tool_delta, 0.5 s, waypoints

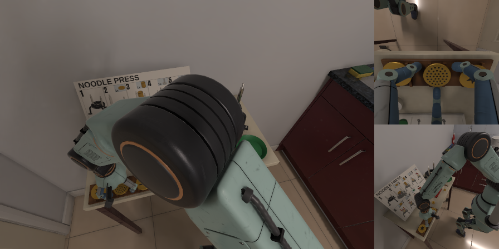R -238 631 217, 0 100 0, -96 0 28, 69, tips 0 -43 146, 37 22 146, -37 22 146. Base. Camera 653, 0 78 62, 100 0 0

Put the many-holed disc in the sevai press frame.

R500500500500500500489t500507500i496497501m505497500
